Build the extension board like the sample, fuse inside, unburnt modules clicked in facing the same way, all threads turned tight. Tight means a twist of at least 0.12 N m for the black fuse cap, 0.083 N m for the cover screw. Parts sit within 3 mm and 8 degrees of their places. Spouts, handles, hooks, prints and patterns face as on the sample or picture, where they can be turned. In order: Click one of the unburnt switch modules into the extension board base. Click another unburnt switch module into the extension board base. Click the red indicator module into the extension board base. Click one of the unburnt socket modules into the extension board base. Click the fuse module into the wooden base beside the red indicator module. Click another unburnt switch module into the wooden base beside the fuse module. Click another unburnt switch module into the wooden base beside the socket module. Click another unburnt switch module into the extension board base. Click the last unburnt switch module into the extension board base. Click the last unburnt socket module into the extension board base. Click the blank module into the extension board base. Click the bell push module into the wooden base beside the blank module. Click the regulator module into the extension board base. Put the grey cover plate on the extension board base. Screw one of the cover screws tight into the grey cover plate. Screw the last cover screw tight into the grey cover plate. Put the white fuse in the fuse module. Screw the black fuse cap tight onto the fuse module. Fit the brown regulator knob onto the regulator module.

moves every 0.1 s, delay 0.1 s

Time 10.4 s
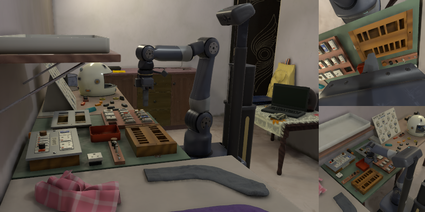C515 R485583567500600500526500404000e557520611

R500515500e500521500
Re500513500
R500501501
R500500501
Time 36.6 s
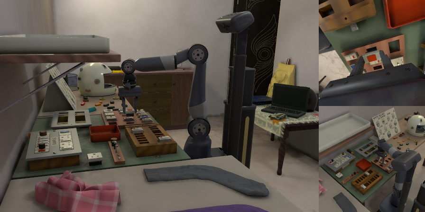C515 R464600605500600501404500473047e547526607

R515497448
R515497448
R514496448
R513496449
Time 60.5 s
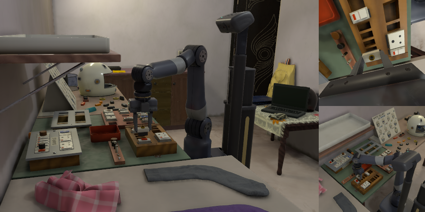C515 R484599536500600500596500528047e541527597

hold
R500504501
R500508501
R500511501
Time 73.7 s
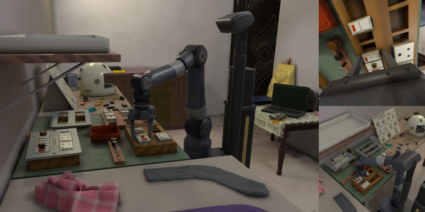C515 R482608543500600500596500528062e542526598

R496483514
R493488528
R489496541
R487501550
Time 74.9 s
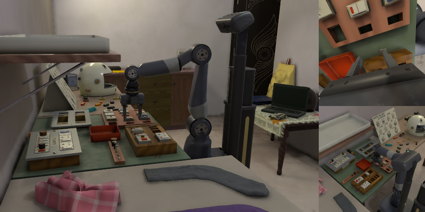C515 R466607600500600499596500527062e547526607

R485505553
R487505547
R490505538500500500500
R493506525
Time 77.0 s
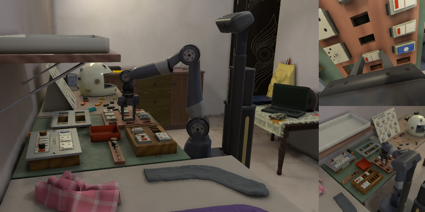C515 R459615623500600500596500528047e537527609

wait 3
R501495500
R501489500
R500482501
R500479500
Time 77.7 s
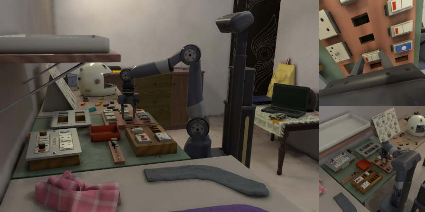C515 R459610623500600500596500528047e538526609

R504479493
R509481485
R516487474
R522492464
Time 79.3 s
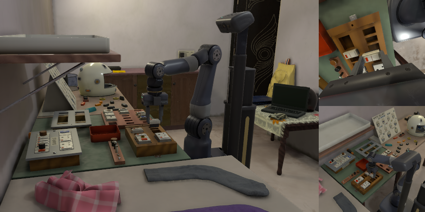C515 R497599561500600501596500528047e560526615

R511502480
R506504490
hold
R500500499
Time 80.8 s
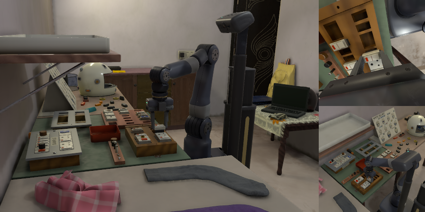C515 R501604555500600500596500528047e558526614

R500506500
R500505500
R500504501
R500502501
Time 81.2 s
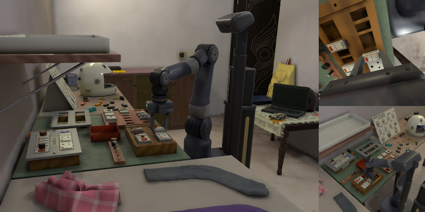C515 R501606555500600500596500528047e557526614

R500502501
R500502501500500500500
hold
R500502501
R500505501
R500510501
R500515501
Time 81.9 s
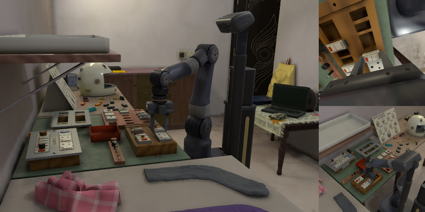C515 R501607555500600499596500528047e557526613

R500518501
R500520501
R501522501
R501519501
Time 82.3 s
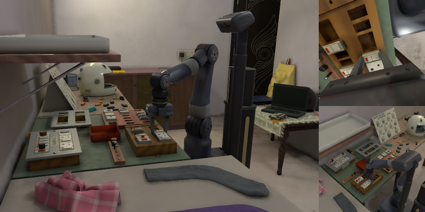C515 R500609555499600499596501528047e557526613

hold
R501515501
R501511501
R501507501
R501504501501500499515
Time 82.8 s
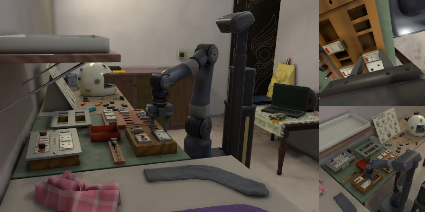C515 R500609555499600499596501528047e557526613

hold
R500503501
hold
hold
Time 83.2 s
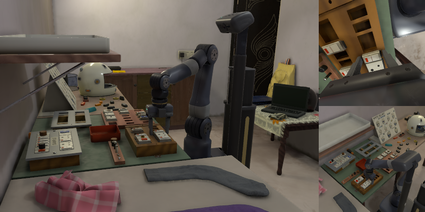C515 R501610555500600500596500528062e557526613

hold
R500494501
R500488503
R497485511
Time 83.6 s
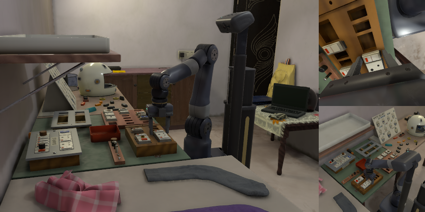C515 R501607556500600500596500528062e558526614

R494487522
R490492537
R487499548
R486502553
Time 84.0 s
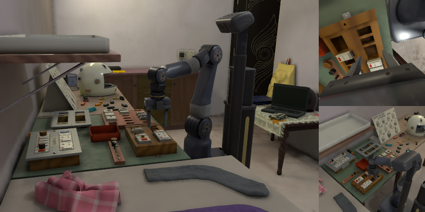C515 R496604570500600499596500528062e565527616

R486503555
R486504556
R485504555
R485504555
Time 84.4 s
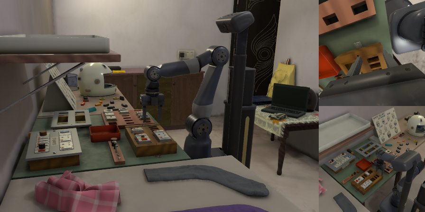C515 R490606594500600499596500528062e570528611

R485504555
R485504557
R485504556
R485504556
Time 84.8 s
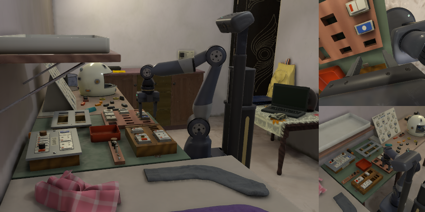C515 R484607617500600499596500528062e564527605

R485504554
R487505548
R489505540
R492505527
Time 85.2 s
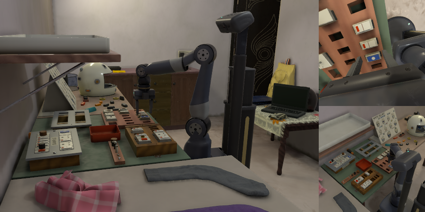C515 R478609639500600499596500528062e552526606

R495505514500500500500
hold
hold
hold
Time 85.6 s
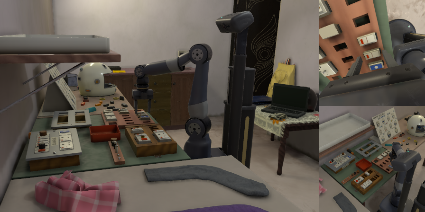C515 R477610641500600499596500528062e549526607

hold
hold
R501505500
R501510500
R500510500
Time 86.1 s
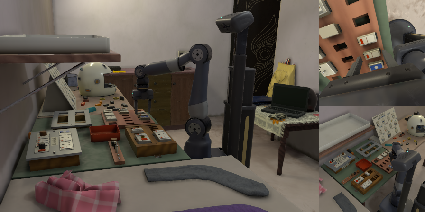C515 R477612641500600499596500528062e549526608

R500508500
hold
hold
R500500501
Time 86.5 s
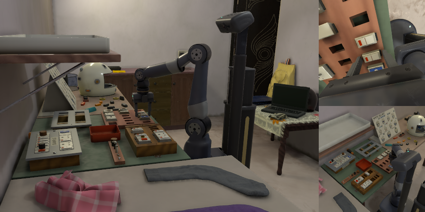C515 R477615641500600499596500528062e548526608

R500500501501500500476
hold
hold
hold
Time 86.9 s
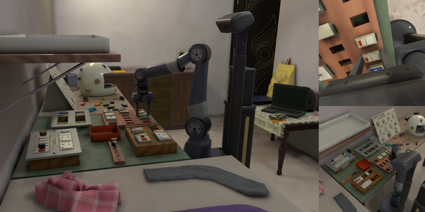C515 R477615641500600500596500528048e548526608

hold
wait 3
R500495500
R500489500
R500482500
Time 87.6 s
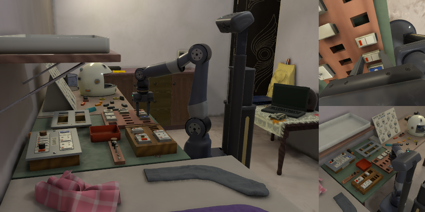C515 R477612641500600500596500528047e549526608

R500478498
R500478492
R500482482
R500487468
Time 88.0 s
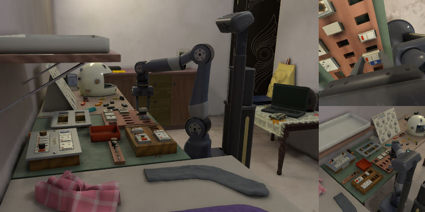C515 R477603635500600500596500528047e553526606

R501491456
R502495450
R501496447
R500497448
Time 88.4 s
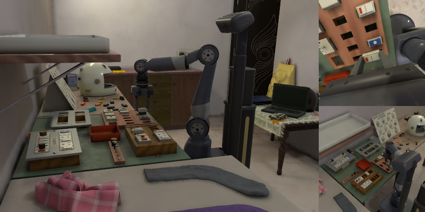C515 R478601617500600501596500528047e560526606

R501497447
R501497447
R501496447
R501496446
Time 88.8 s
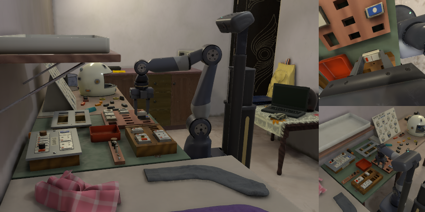C515 R479599594500600501596500528047e560526609

R501497447
R500497447
R500496447
R500497448
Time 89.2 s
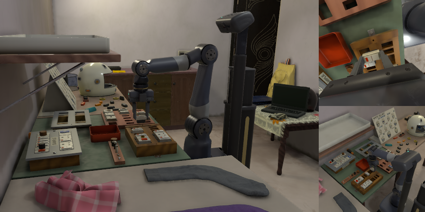C515 R479597568500600500596500528047e553526608

R501498449
R501500457
R500503466
R499505479
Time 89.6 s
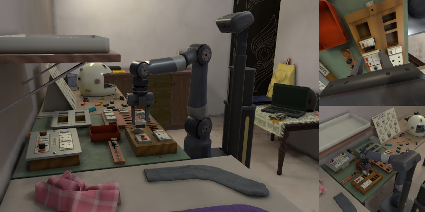C515 R480598552500600500596500528047e545526603

R500506491
R500504498
hold
hold
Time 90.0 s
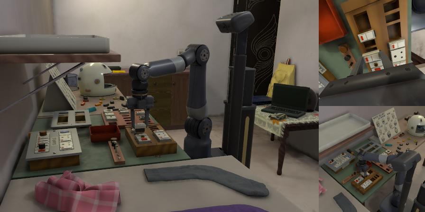C515 R480599549500600500596500528047e544526601

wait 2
R500503501
R501507500
R501510500
R500510500
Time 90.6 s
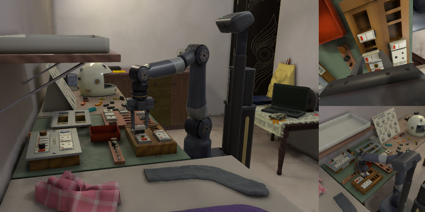C515 R480602549500600500596500528047e544526601

R500509501
R500507501
R500505501
R500505501
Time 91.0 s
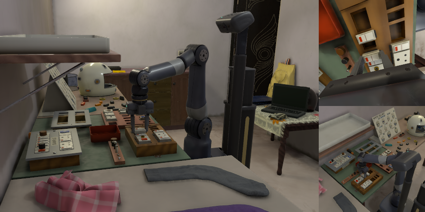C515 R480606549500600500596500528047e543526601

hold
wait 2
R500506501
R500510501
R500515501
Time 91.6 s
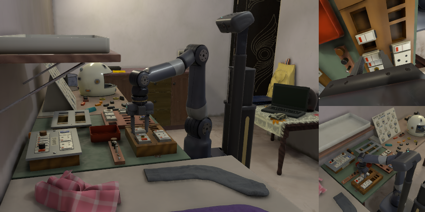C515 R480607549500600499596500528047e543526600

R500518501
R500520501
R500522501
R500519501
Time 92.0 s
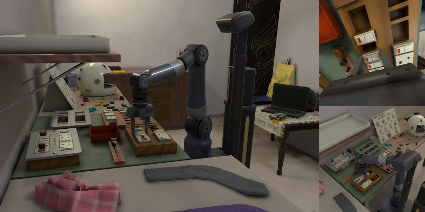C515 R480609549500600499596501528047e542526600

hold
R500515501
R500512501
R500508501
R500505501501500500515
R500504501
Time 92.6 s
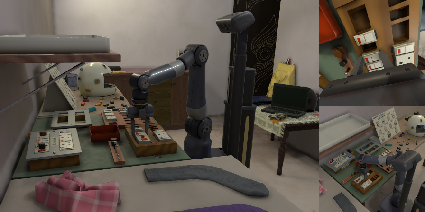C515 R480609549499600499596501528048e543526600

hold
hold
hold
hold
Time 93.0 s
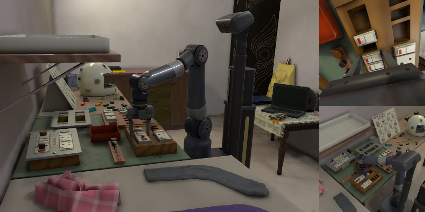C515 R480610549500600500596500528062e542526600

R501494500
R501489502
R500485508
R499485518
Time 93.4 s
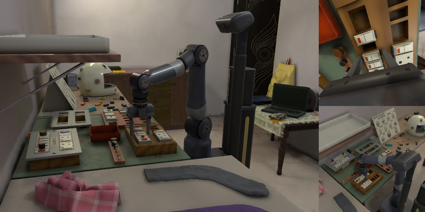C515 R480607550500600500596500528062e544526601

R498489532
R498497543
R498501550
R497502552
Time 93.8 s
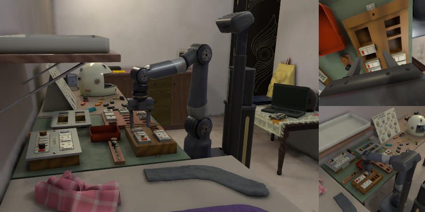C515 R479604564500600499596501528062e551526607

R497503554
R498503554
R498503553
R498503553500500499500
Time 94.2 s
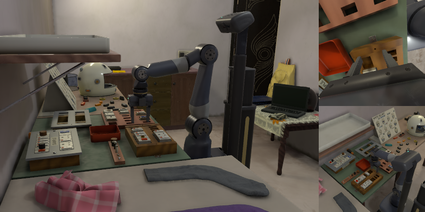C515 R478605588499600499596501528062e558526608

R497503553
R497503554501500500500
R497503555
R497503554
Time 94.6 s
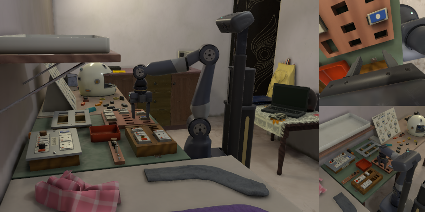C515 R476606611500600499596500528062e557526606

R497503554
R497504554
R497503554
R497503553
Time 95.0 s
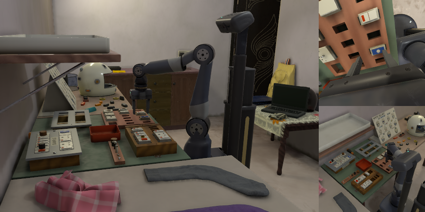C515 R475608634500600499596501528062e550526607

R497504544
R498504535
R498504522
R499504512
